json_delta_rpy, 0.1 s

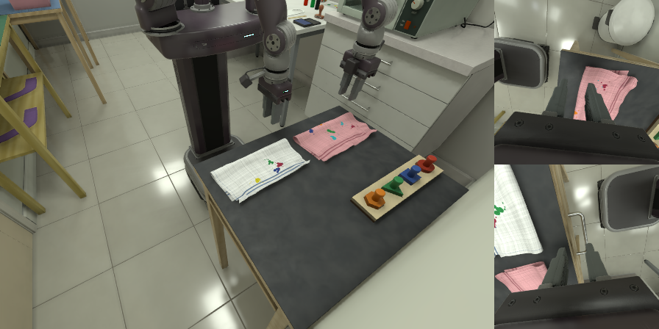R 414 -11 832, 1 0 -100, -100 0 -1, 32. L 476 249 865, -1 -1 -100, 100 -1 -1, 32. Base. Camera 867 -392 1256, -56 37 -74, 53 85 2

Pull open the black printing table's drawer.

{"base": {"forward": -18.2, "left": -0.9, "turn_left": -0.1}}
